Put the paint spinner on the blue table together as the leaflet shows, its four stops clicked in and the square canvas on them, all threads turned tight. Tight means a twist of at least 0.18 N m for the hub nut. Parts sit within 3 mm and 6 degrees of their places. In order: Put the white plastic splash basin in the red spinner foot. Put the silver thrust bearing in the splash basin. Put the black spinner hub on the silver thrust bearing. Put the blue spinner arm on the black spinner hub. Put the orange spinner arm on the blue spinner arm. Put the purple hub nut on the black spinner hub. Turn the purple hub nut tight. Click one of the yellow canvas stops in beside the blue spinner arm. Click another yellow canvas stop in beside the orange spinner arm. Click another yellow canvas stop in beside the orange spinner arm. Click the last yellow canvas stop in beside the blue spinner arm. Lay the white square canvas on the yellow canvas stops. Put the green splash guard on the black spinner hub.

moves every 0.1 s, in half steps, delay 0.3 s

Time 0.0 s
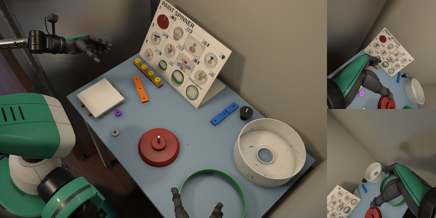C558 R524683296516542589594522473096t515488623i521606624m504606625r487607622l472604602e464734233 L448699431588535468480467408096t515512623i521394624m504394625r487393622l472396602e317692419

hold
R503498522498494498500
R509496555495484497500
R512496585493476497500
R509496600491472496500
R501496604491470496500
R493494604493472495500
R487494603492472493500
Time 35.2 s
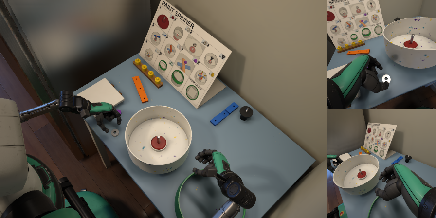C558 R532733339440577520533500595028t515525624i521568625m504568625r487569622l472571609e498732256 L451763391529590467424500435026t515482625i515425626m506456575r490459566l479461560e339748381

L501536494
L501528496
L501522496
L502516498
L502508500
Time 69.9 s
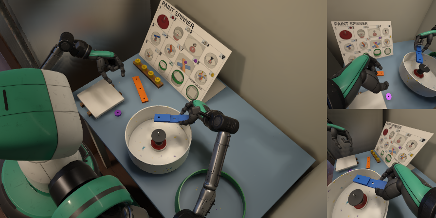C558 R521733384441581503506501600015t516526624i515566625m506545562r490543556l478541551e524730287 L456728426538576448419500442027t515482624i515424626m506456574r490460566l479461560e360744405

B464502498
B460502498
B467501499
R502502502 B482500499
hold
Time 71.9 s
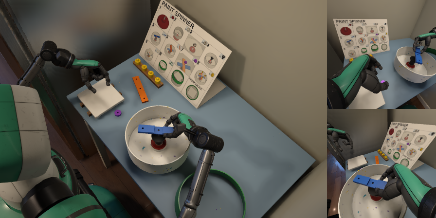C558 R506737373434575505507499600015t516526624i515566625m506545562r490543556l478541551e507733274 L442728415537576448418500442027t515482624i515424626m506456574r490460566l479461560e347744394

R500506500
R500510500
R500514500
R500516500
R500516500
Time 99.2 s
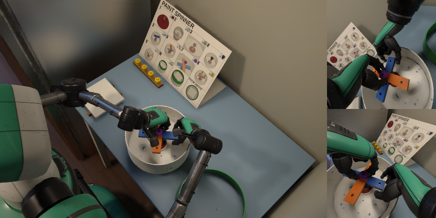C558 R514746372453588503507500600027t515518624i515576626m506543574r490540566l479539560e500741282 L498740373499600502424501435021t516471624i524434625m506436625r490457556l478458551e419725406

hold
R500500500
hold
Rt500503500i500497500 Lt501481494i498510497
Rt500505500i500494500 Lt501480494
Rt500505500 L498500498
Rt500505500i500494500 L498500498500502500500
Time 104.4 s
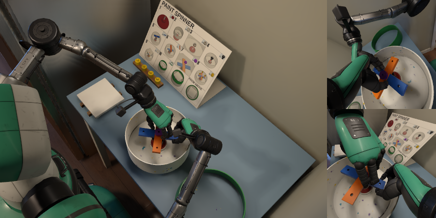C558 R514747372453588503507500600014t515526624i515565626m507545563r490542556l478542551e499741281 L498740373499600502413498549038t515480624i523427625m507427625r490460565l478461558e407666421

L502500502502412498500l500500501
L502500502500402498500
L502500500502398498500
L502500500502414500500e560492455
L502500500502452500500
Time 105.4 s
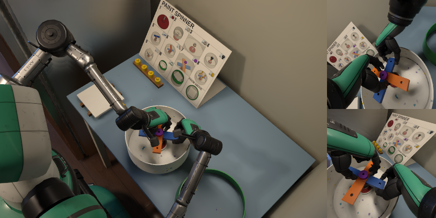C558 R514747372453588503507500600014t515526624i515565626m507545563r490542556l478542551e499741281 L499740373500600502424501435038t515480624i523427625m507427625r490460566l478461560e420662411

hold
hold
R498502500 L500500500t500496500i500504500m500504500
L502500498t500495500
L502498498500502500500i500504500m500505500
Lt500496500i500504500m500504500
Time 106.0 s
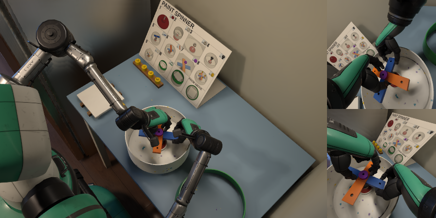C558 R514747372453588503507500600014t515526624i515565626m507545563r490542556l478542551e499741281 L499740373499600502424501435038t515480624i523427625m507427625r490460566l478461560e421662411

R498502500 L500498500500502500500t500496500i500504500m500504500
L500500500500508500500t500496500i500504500m500505500
L500500500500542500500t500501500i500504500m500502500
L498500500498580502500t500499500i501500500e445508542
L496500501498596502500t500491498i500503499m500503499r500500499l501500499
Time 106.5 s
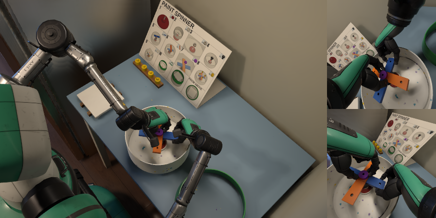C558 R514747372453588503507500600014t515526624i515565626m507545563r490542556l478542551e499741281 L499740373499600502422501437025t515474624i523434625m507433625r490460566l478461560e420662411

L496500501498596502500t501483496i499507498m499507498r500500497l501500497e448514535
L498500500498588500500t501480494i498510497m499510496e462506522
L500498500498578500500r500500497l501500497
L502498500498574500500t500482494i499510497m500511495r500500497l501500498
L502498500498574500500l500500498e493582526
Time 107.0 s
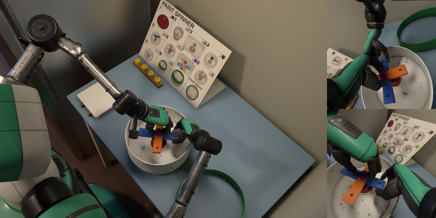C558 R514747372453588503507500600014t515526624i515565626m507545563r490542556l478542551e499741281 L498740373498600502400498505021t516471624i524435625m506434625r490460564l479461558e408664420

L500498500498576500500t499485496i499508498m500509497r500500497l500500498e506604519
L498498502500582502500t499481494m500510497l500500498
L500500500500594502500t499484495i499506498m500509497r500499497l500499498
L500500498498600502500t499482494i499508497m500510496r500499497l500499498
L500498500498602502500t499481494
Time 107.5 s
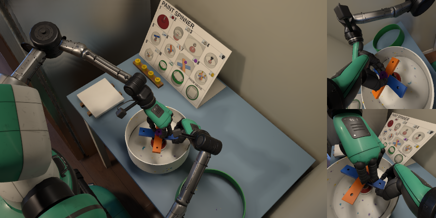C558 R514747372453588503507500600014t515526624i515565626m507545563r490542556l478542551e499741281 L499740373499600502427497569020t516471624i524437625m506435625r490460560l479461554e408683424

L500498500498602502500m500510496r500499498l500499499
L500500498500602502500i498508498l500499499e580500434
L500500498502602502500e579484426
L500498500502602502500t498481494r500498499
L500498500502602502500e565488417
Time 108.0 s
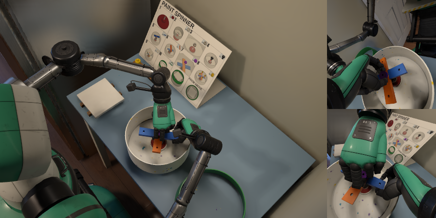C558 R514747372453588503507500600014t515526624i515565626m507545563r490542556l478542551e499741281 L499740373499600501511499599020t516471624i524437625m506435625r490459557l478459552e427691412

L500498500503602504500
L500498500505578503500e541478432
L500498500504538501500
L498498500
hold
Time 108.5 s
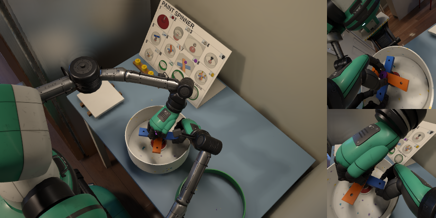C558 R514747372453588503507500600014t515526624i515565626m507545563r490542556l478542551e499741281 L499740373499600500586501551020t516472624i524437625m506436625r490457556l478459551e442687392

hold
Lt498490497i500504499m500505498
L500498500502492500500t501500500i500499500m500501500
L500498500504458499500t500501500m500499500
Rt503521494l500500499 L500500500504420497500t500501500i500498500m500498500e464502561
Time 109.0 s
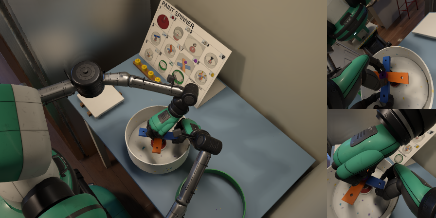C558 R514747372453588503507500600014t515526624i515565626m507545563r490542556l478542551e499741281 L499740373499600501590501543020t516472624i524437625m506436625r490457556l478459551e443686391

L498500502502402498500t500501500i500498500m500498500
L498498502500398498500t500502500i500498500m500497500e434498585
L498498500500398498500t500506500i500493500m500493500r500502504l500500502
L498500500502398498500t499506499l500501503
L500500502501398496500t499503500r500502507l501502506e416486567
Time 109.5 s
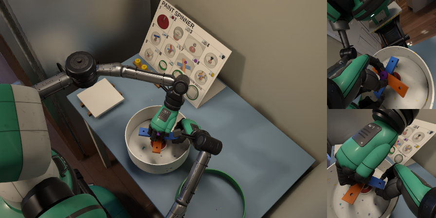C558 R514747372453588503507500600014t516526624i515565626m507545563r490543556l478542551e499741281 L499740373499600502543498590027t516476625i524434625m506433625r490457556l478459551e432687406

L498500502499398496500
L498500500499398496500r500501504l500500503e425460542
L498500500501400496500l500500502
L500498498501410496500r500500502l500500502e460420506
L500498498499422496500
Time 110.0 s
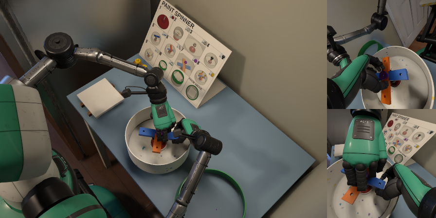C558 R514747372453588503507500600014t516526624i515565626m507545563r490543556l478542551e499741281 L499740373498600502452497588038t515480625i524427625m506427625r490460564l479460557e412682422

L498500500499428496500e493410475
L498502500500432498500e500424471
L500500502502432498500e507466482
L500500500502428500500e512506498
L500500500500416498500e527514492
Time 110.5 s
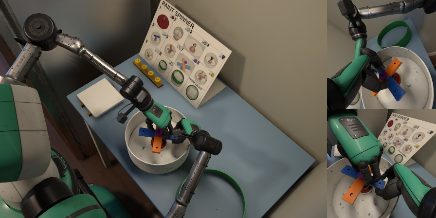C558 R514747372453588503507500600014t516526624i515565626m507545563r490543556l478542551e499741281 L498740373499600502405498532038t515480625i524427625m506427625r490460565l478460559e407661419

L502500502502404498500t501499500
Rt501520494r500501500 L502500500502398498500
L502498500502410498500e560490453
L502498500502448500500
R498502500 L500498502502482502500
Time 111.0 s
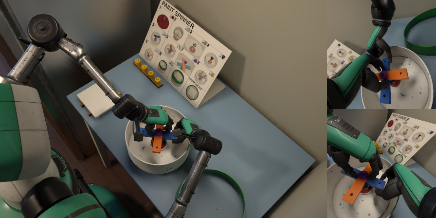C558 R514747372453588503507500600014t516526624i515565626m507545563r490543556l478542551e499741281 L499740373499600501411500454037t515480625i524427625m506427625r490460566l478460559e416661414

hold
hold
L498500500
hold
hold
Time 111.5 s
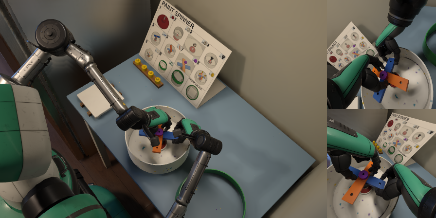C558 R514747372453588503507500600014t515526624i515565626m507545563r490543556l478542550e499741281 L499740373499600502424500435037t515479625i524427625m506427625r490460566l478460559e421660410

L500500500t500496500i500503500m500504500
L500500500500502500500t500494500i500505500m500505500
Lm500505500
L500500500500502500500t500495500i500505500m500505500
Lt500495500i500505500m500505500
L500500500500508500500t500495500i500505500m500505500
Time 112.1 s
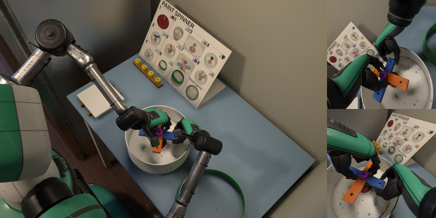C558 R514747372453588503507500600014t515526624i515565626m507545563r490543556l478542550e499741281 L499740373499600502423500436029t515475625i524431625m506431625r490460566l478460559e421660410

L500500500500542500500t500496499i499501500m500502499
L498500498500580502500t501488496i499504498m500505497r500500498l500500498e447508542
L496500501498596502500t501481494i499507498m500508496r500500497
L498500500498596500500t500481493i499508497m500510496l501500497e448512535
L500498500498588500500t499482494i499509497m500511496r500500497e464506522
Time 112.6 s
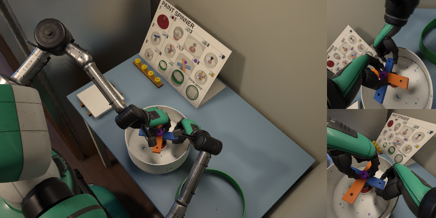C558 R514747372453588503507500600014t516526624i515565626m507545563r490543556l478542550e499741281 L499740373499600502411500454022t516472625i524435626m506434626r490460565l478460559e415661415

L500498500498578500500r500500497l501499498
L502498500498574500500t498482494l500500498
L502496500498576500500t498485496i499507499m500509497r500500497l500500498e494586528
L500498500498578500500t498487496i499504499m500507497l500500498e506606521
L500498502498582500500t498483495i499505499m500508497r499499497l500499498
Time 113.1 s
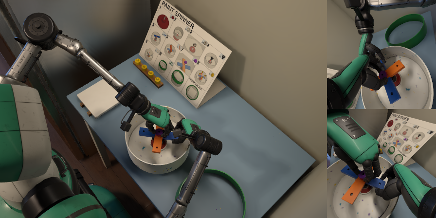C558 R514747372453588503507500600014t516526624i515565626m507545563r490543556l478542550e499741281 L498740373498600503405498532020t517470624i524436625m506434625r491460561l479460555e407667422

L500498500500592502500t499481494i499506498m499509497l500499498
L500498500500600502500t499480494i499507498
L502498500498602502500m500510496r500499499l500499499
L502498500498602502500t498481494l500499499
L500498498500602502500r500498499e582502434
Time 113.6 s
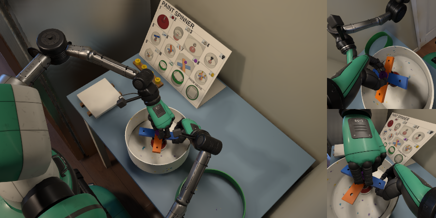C558 R514747372453588503507500600014t516526624i515565626m507545563r490543556l478542550e499741281 L498740373499600503456497590020t517470624i524436625m506434625r490459557l478459552e414688421

L499498496502602502500e581484426
L500498498503602504500
L500498498503602504500
L500498498503602504500e558484414
L500498498503580504500
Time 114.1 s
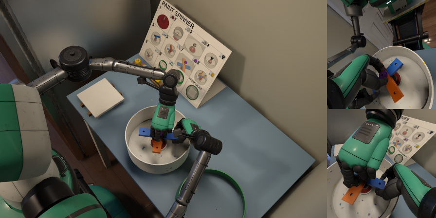C558 R514747372453588503507500600014t516526624i515565626m507545563r490543556l478542550e499741281 L499740373500600501546499589020t517471624i524436625m506435625r490457556l478458551e434689404

L500496498504540501500e516484468
hold
hold
Lt497480493
L498498498502500502500t498490497i499503499m500505498
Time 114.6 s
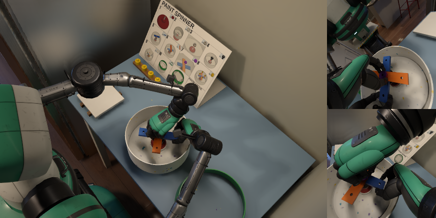C558 R514747372453588503507500600014t516526624i515565626m507545563r490543556l478542550e499741281 L499740373500600501590500543020t517471625i524436625m506435625r490457556l478458551e443686391

Lt501500500i500500501m500501500
L500498498502478500500t500501500i500499500m500499500
L500498498504436499500t500501500i500498500m500498500
L498498500502408498500t499501500i500498500m500497500e456502572
L498498502500400498500t500501500i500497500m500497500
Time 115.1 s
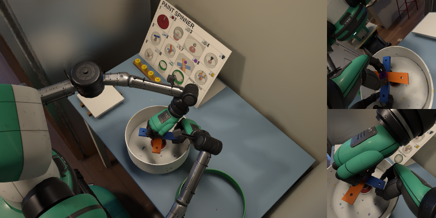C558 R514747372453588503507500600014t516526624i515565626m507545563r490543556l478542550e499741281 L499740373499600501589500545023t518473625i524436625m506435625r490457556l478458551e442687392

L498498502500398498500t500506499i500493500m500493500r500501504l501502502e430496584
L498500500502398498500t499506499m500495500l500501502
L498500500502398498500r500503504l501502506
L500498502499398496500t499501500r500501505l500501504e418480560
L498500502499398496500t499499500r500501505
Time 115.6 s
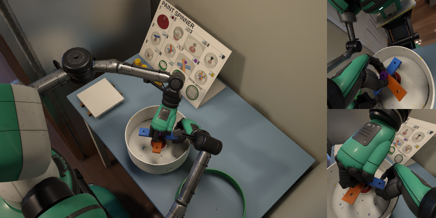C558 R514747372453588503507500600014t516526624i515565626m507545563r490543556l478542550e499741281 L499740373499600502526498597034t517478625i524430625m506428625r490458558l478459552e426687412

L498498500499398496500r500500504l500500502e430450535
L498500498499404496500
Re500500500 L500500500499416496500e469420498
L500500500502426498500r500500501l500500502
L498500500502430498500
